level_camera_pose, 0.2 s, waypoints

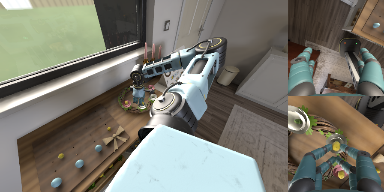R -29 494 433, 0 100 0, -24 0 -97, 15, tips 19 -15 131, 19 16 131, -19 4 131, -19 -7 131. L -390 299 -248, 0 100 0, 39 0 92, 112, tips 19 66 131, 19 -66 131, -19 -66 131, -19 66 131. Base. Head -67 45. Camera 582, 0 71 70, 100 0 0
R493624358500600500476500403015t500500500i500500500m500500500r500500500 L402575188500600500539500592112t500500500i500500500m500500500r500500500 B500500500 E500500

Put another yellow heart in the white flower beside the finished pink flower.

R493624358500600500476500403001t500501500i500501500m500501500r500501500
